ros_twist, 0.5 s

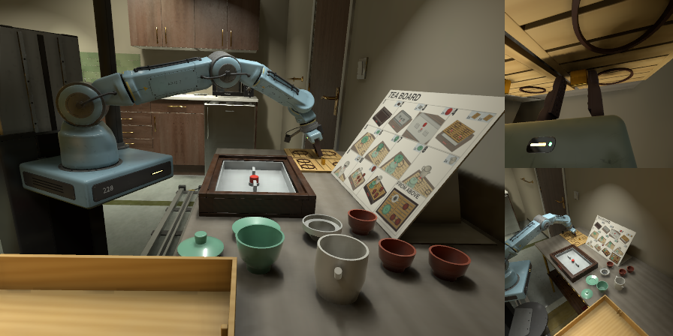R 581 573 846, 36 19 -91, -47 88 0, 35. Base. Camera 855 -548 1098, -42 86 -28, 89 45 3

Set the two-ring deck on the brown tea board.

twist: {linear: {x: 0.000, y: 0.000, z: -0.004}, angular: {x: 0.00, y: 0.00, z: 0.00}}
gripper: {position: 0.035}
cmd_vel: {linear: {x: 0.000, y: 0.000}, angular: {z: 0.000}}
